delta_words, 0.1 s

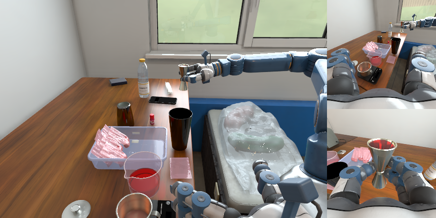R 89 282 809, -97 17 -17, -18 0 98, 16, tips 0 -21 115, 15 19 117, -15 16 117. L 89 239 208, -37 7 93, 93 -2 38, 115, tips 0 72 116, 15 -71 117, -15 -71 117. Camera 1260, 0 47 88, 100 1 0

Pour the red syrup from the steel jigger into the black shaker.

R left 1 up 1 near 42 ccw 5 close 14t500510495i500491496m500492496 L right 0
